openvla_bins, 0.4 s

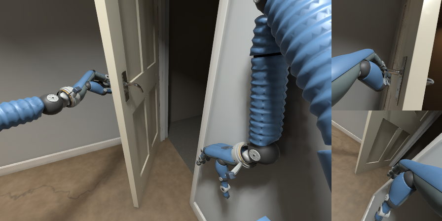R 218 305 695, 0 87 49, -40 -45 80, 154, tips 26 -17 196, 37 167 199, 7 168 200, -22 168 194. L -282 -126 812, 66 12 74, 31 86 -41, 3, tips 26 -65 195, 36 -90 201, 7 -97 200, -22 -86 194. Head -23 29. Camera 1268, 0 -87 -50

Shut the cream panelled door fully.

128 128 128 128 128 128 255 128 128 128 128 128 128 128 128 128 128 128 128 195 134 118 127 118 115 0 129 128 128 128 128 128 128 128 128 128 128 128 128 128
